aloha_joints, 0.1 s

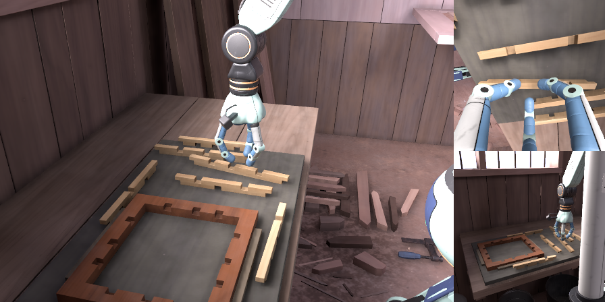R joints -10 33 108 -2 31 35, 448 88 69, -1 0 -100, 93 -38 -1, 35, tips 0 -25 146, 22 13 146, -22 13 146. Torso joints 274. Base. Camera 31 815 505, 48 -75 -45, -84 -53 0
[-0.183, 0.576, 1.888, -0.042, 0.548, 0.606, 0.24, 0.000, -0.025, 0.146, 0.022, 0.013, 0.146, -0.022, 0.013, 0.146, 0.274, 0.000, 0.000, 0.000]

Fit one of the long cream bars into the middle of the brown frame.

[-0.182, 0.586, 1.891, -0.042, 0.536, 0.605, 0.25, 0.000, -0.025, 0.146, 0.022, 0.012, 0.146, -0.022, 0.012, 0.146, 0.274, 0.000, 0.000, 0.000]
